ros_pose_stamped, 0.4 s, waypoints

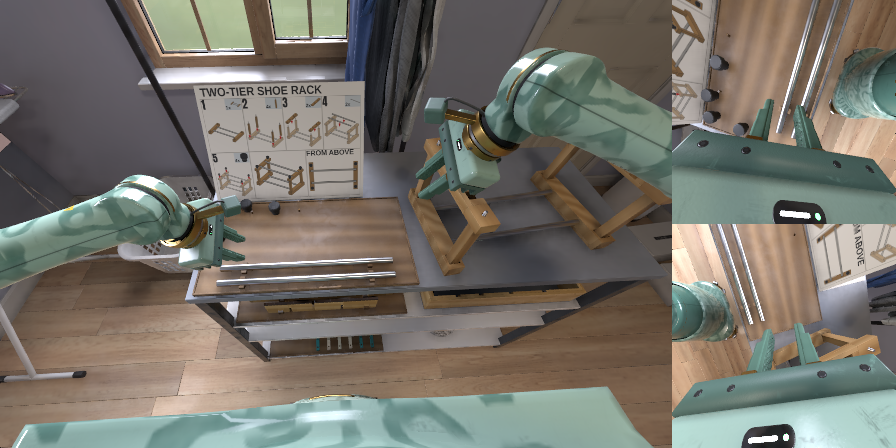R 453 -180 254, 26 32 -91, 96 -4 26, 29. L 416 180 127, 26 -30 -92, -96 -5 -26, 29. Base. Camera 123 -2 594, 59 -3 -81, -5 -100 0
right_pose: {position: {x: 0.4525, y: -0.1796, z: 0.2536}, orientation: {x: -0.691, y: -0.691, z: -0.211, w: 0.022}}
right_gripper: {position: 0.0292}
left_pose: {position: {x: 0.4163, y: 0.1803, z: 0.1267}, orientation: {x: 0.697, y: -0.687, z: 0.203, w: 0.016}}
left_gripper: {position: 0.0292}
base: {forward: 0.0000, left: 0.0000, turn_left: 0.000}

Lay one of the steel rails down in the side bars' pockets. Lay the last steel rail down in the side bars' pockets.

right_pose: {position: {x: 0.4526, y: -0.1807, z: 0.2534}, orientation: {x: -0.691, y: -0.691, z: -0.211, w: 0.023}}
left_pose: {position: {x: 0.4164, y: 0.1794, z: 0.1269}, orientation: {x: 0.697, y: -0.687, z: 0.202, w: 0.015}}
base: {forward: -0.0134, left: 0.0411, turn_left: 0.000}
